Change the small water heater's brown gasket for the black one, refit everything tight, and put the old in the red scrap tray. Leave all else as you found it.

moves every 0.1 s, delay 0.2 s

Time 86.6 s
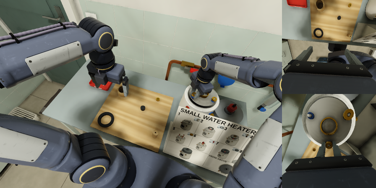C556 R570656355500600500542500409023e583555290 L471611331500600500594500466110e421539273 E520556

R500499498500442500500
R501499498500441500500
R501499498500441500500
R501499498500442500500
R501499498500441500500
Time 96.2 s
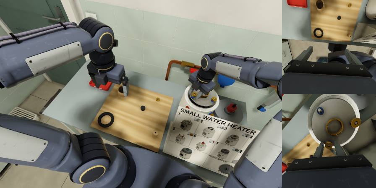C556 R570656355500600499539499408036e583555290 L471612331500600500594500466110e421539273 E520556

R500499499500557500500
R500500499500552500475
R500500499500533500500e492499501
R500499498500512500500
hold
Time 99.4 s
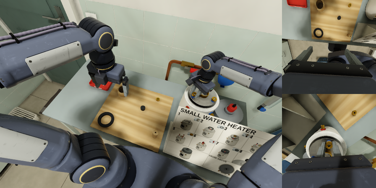C556 R570655355500600500439500579023e605571289 L471611331500600500594500466110e421539273 E520556

R501497499
hold
hold
hold
R500492499
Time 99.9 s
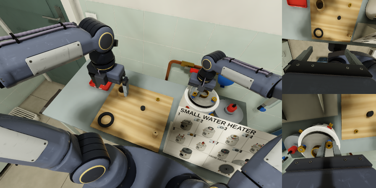C556 R570655355499600500408500539023e607574289 L471612331500600500594500466110e421539273 E520556

R500483499500502499500
R497475500500516499500
R491471500500533500500
R481471501500544500500e484483500
R472474502500547500500e480485505
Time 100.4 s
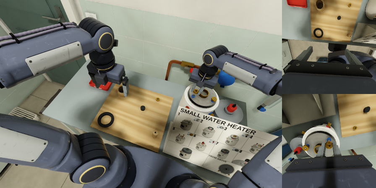C556 R569647355500600500416500554023e606571288 L471612331500600500594500466110e420539273 E520556

R465481503500549500500e475486509
R462490504500550500500e472489511
R464503503500549500500e474494513
R467514503500549500500e476498514
R473525502500550500500e478502515
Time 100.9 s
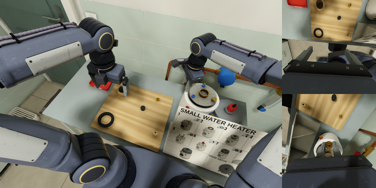C556 R553638357500600500489500599023e594562291 L471611331500600500594500466110e421539273 E520556

R481533501501550500500e482505513
R488537500501551500500
R493537500500550500500
R496538499500549500500
R498539499501549500500
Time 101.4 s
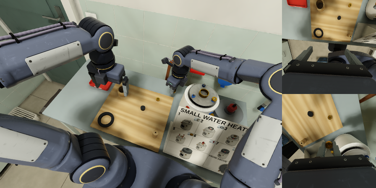C556 R541656359501600500580500559023e581564300 L471611331500600500594500466110e421539273 E520556

R499538499501549500500
R500539498500550501500
R501539498500550500500e486514514
R501538499501549500500
R500539499501550500500
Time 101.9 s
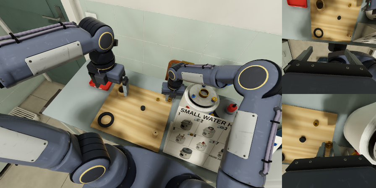C556 R541676358500600499598500480023e573568305 L471611331500600500594500466110e421539273 E520556

R500537499501547500500
R500533499500540500500
R500528499500529500500
R501520499501516500500
R501513499
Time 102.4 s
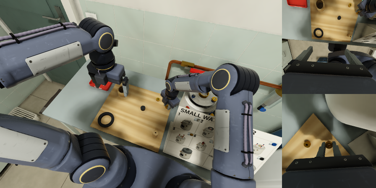C556 R541696358500600499550499414023e564577312 L471612331500600500594500466110e421539273 E520556

R500506499
hold
hold
R500501499500500500514
R500501499500500500513
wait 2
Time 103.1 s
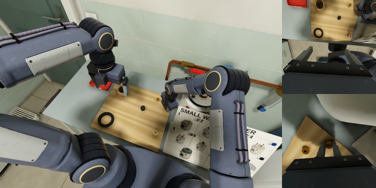C556 R541701359500600500542500409023e561581315 L471612331500600500594500466110e421539273 E520556

hold
hold
R501497499
R501489499
R501478499500502500500
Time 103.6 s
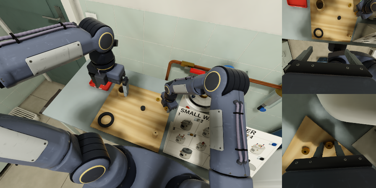C556 R541702358500600500542500409036e561581315 L471612331500600500594500466110e421539273 E520556

R503464498500511500500
R506453498500521500500e505468482
R511447498500526500500
R516448497500527500500
R521450496500526500500
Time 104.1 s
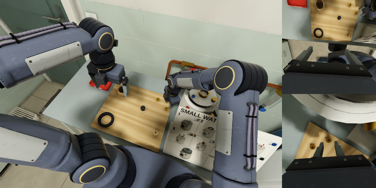C556 R543681358500600500516500401036e563567306 L471612331500600500594500466110e421539273 E520556

R524452496500526500500
R529454495499527500500
R532457495499526500500
R535457495500527500500
R537460493500527500500
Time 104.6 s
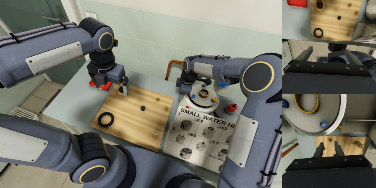C556 R556658357500600500471500404036e566554295 L471612331500600500594500466110e421539273 E520556

R541466491500527500500e515488480
R546472490500527500500
R550481489500527500500
R549490488500526500500
R542501489500522500500
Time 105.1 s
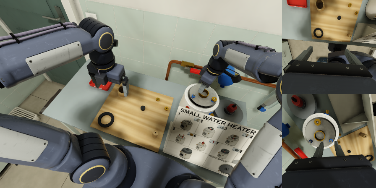C556 R578640353500600500428500431036e573546283 L471612331500600500594500466110e421539273 E520556

R533511491500518499500
R518518494500512499500
R507520497500508500500
R501513499
R500505499
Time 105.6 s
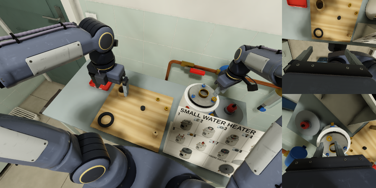C556 R595645348500600500408500460036e578547283 L471612331500600500594500466110e421539273 E520556

hold
hold
R499509498
R499520497
R499522497
R499519498
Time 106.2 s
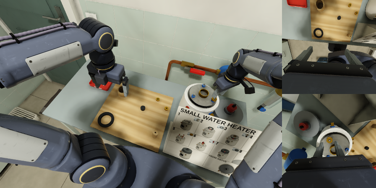C556 R595648348500600500408500461036e578548284 L471612331500600500594500466110e421539273 E520556

R500511499
R500505499
hold
hold
R500499499500500500475
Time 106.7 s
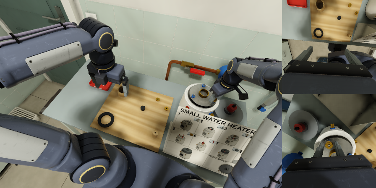C556 R595656348500600500408500461036e578550287 L471612331500600500594500466110e421539273 E520556

hold
hold
hold
hold
hold
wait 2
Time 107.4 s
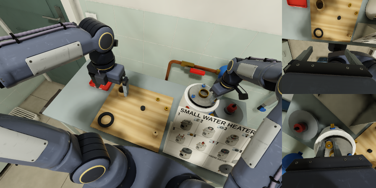C556 R595656348500600500408500461025e578551287 L471612331500600500594500466110e421539273 E520556

R500499499500476500500
R500499499500451500500
R500499499500441500500
R500499499500440500500
R500499498500440500500e520505493
R500499498500441500500
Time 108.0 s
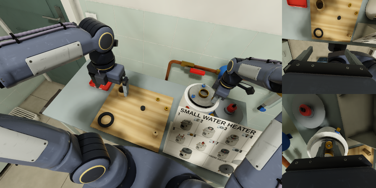C556 R595656348500600500453500412025e583551286 L471612331500600500594500466110e420539273 E520556

R500499498500442500500
R500499498500442500500
R500499498500442500500
R500499498500441500500
R500499498500441500500
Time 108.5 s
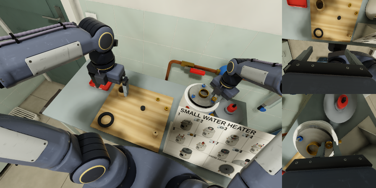C556 R595656348500600500558500418025e592554282 L471611331500600500594500466110e420539273 E520556

R500499498500441500500
R500499498499443500500
R500499498499443500500e516510497
R500499498500442500500
R500499498500442500500
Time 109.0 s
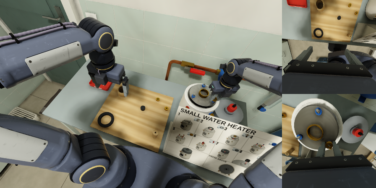C556 R595656348500600500596500527025e601558280 L471612331500600500594500466110e420539273 E520556

R500499498500441500500
R501499498500442500500
R501499498500441500500
R501499498500441500500
R501499498500442500500e512513498
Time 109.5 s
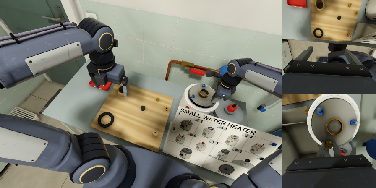C556 R595656348500600500531500595025e606562278 L471612331500600500594500466110e420539273 E520556

R501499498500445499515
R501499498500467499511
hold
R501499499500499500500
hold
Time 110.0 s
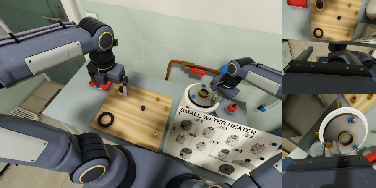C556 R595656348500600500449500586025e611567277 L471611331500600500594500466110e420539273 E520556

R499500499
R499500499500504500500
R499500499500524500500
R499499499500545500500
R499499499500555500500
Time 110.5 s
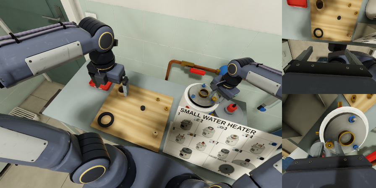C556 R595656348500600500454500589036e611567277 L471611331500600500594500466110e420539273 E520556

R500499499500557500500e491492503
R500499499500557500500
R500499499500557500500
R499499499500556500500
R500499499500556500500
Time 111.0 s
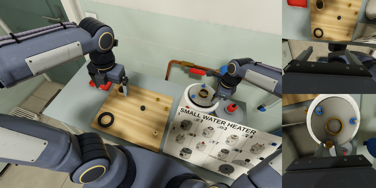C556 R595656348500600500562500579036e605561279 L471611331500600500594500466110e420539273 E520556

R500499499500557500500
R500499499500556500500e490494503
R500499499500556500500
R500500499500557500500
R499499499500557500500
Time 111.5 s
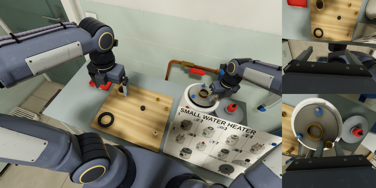C556 R595656348500600500600500495036e599557280 L471611331500600500594500466110e421539273 E520556

R499499499500557500500
R500499499500557500500
R500499499500556500500
R500499499500557500500e488496504
R500499499500555500500
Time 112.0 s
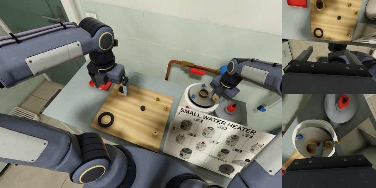C556 R595656348500600499542500409036e592554283 L471611331500600500594500466110e421539273 E520556

R500500499500556499500
R500500499500556499500
R499499499500556500500
R500499499501552500475
R500499499501534500500
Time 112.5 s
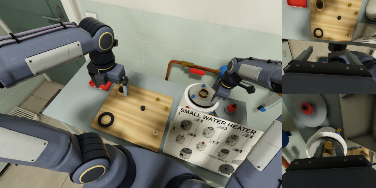C556 R595656348500600499442500419036e584551285 L471611331500600500594500466110e421539273 E520556

R500500499500511500500
R500500499
hold
R500500499500500500500
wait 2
R500500499500475500500
R500500499500451500500e518504495
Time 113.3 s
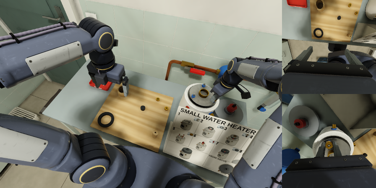C556 R595656348500600500414500449025e579550287 L471611331500600500594500466110e421539273 E520556

R500500499500442500500
R500500498500442500500
R500500498500441500500
R500500498500440500500
R500500498500440500500
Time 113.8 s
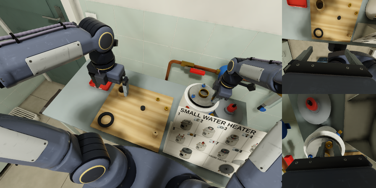C556 R595656348500600500487500401025e588552284 L471611331500600500594500466110e421539273 E520556

R500500498500442500500
R500500498500441500500
R500500498500442500500
R500500498500441500500e517509496
R500500498500442500500
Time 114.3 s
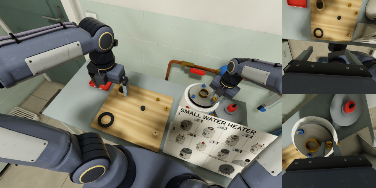C556 R595656348500600500576500435025e594555282 L471611331500600500594500466110e420539273 E520556

R500500498500442500500
R500500498500442500500
R500500498500442500500
R500500498500442500500
R501500498500442500500
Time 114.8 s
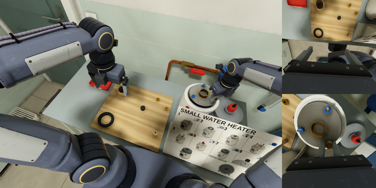C556 R595656348500600500592500540025e602559279 L471611331500600500594500466110e420539273 E520556

R501500498500442500500e514512497
R501500498500441500500
R501500498500442500500
R501500498500441500500
R501500498500445500514
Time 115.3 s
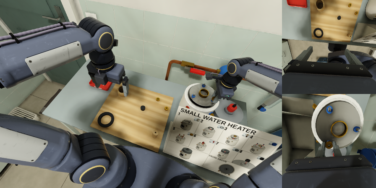C556 R595656348500600500507500600025e608564278 L471611331500600500594500466110e420539273 E520556

R501500499500465500511
hold
hold
R499499499500504500500
R499499499500524500500e498498500
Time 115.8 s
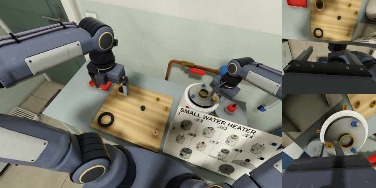C556 R595656348500600500437500578036e612568277 L471611331500600500594500466110e420539273 E520556

R500499499500545500500
R500499499500555500500
R499499499500557499500
R499499499500557499500
R500499499500556500500
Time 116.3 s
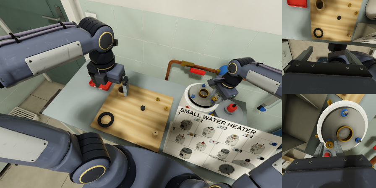C556 R595656348500600500499500600036e608564278 L471611331500600500594500466110e420539273 E520556

R500499499500556500500e492493503
R499499499500556500500
R499499499500558500500
R500499499500558500500
R500499499500557500500
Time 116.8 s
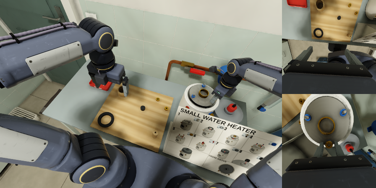C556 R595656348500600500581500559036e603560279 L471612331500600500594500466110e420539273 E520556

R500500499500557500500
R500499499500557500500
R500499499500556500500e489495503
R499499500500557499500
R499499499500556499500
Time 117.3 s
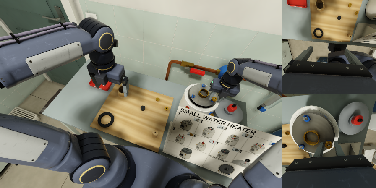C556 R595656348500600500590500457036e596556281 L471612331500600500594500466110e421539273 E520556

R500499499500557500500
R500499499501556500500
R500499499501557500500
R500499499500556500500
R500500499500556500500e488498505
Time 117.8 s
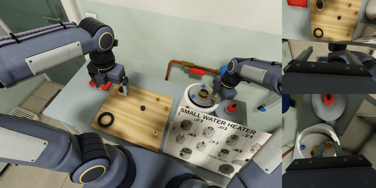C556 R595656348500600500504500400036e588552284 L471611331500600500594500466110e420539273 E520556

R499500499500553500475
R500499499500533500500
R500499499500511500500
hold
hold
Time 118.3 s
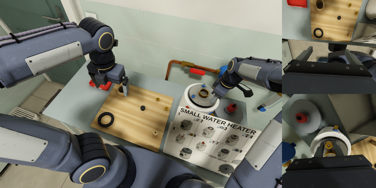C556 R595656348500600500423500436026e581551286 L471611331500600500594500466110e421539273 E520556

hold
R500500498500476500500
R500500498500451500500
R500500498500441500500
R500500498500442500500
R500500498500441500500
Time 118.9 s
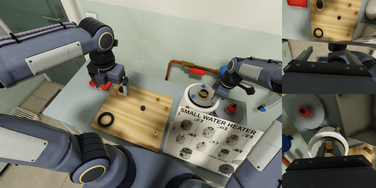C556 R595656348500600500459500409025e586552284 L471611331500600500594500466110e421539273 E520556

R500500498500440500500
R500500498500441500500
R500500498500442500500e518508495
R500500498500441500500
R500500498500441500500
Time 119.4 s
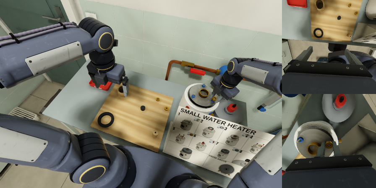C556 R595656348500600500554500416025e592554282 L471611331500600500594500466110e420539273 E520556

R500500498500442500500
R500500498500441500500
R500500498500441500500
R500500498500440500500
R500500498500442500500
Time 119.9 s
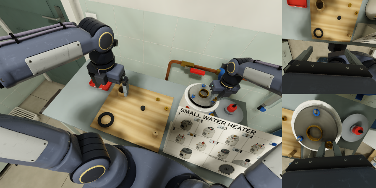C556 R595655348500600500598500521025e601558279 L471611331500600500594500466110e420539273 E520556

R500500498500442500500e515512497
R500500498500441500500
R501500498500441500500
R501500498500441500500
R501500498500442500500
